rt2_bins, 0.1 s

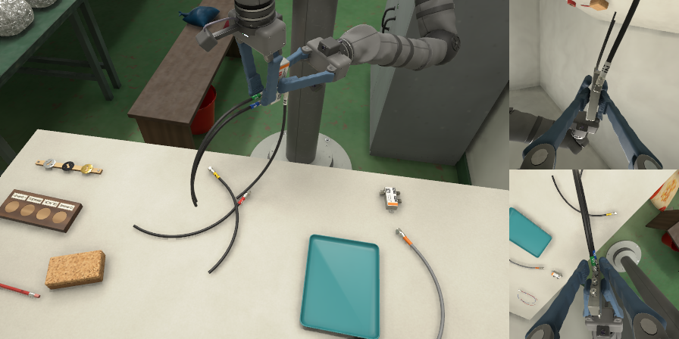R 666 -79 279, -4 4 -100, -65 -76 0, 21. L 634 -49 286, 75 -65 13, 67 74 -12, 16. Camera 1228 13 753, -61 -13 -78, -16 99 -4

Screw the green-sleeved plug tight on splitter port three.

0 128 128 128 128 128 128 212 129 129 127 101 151 122 255
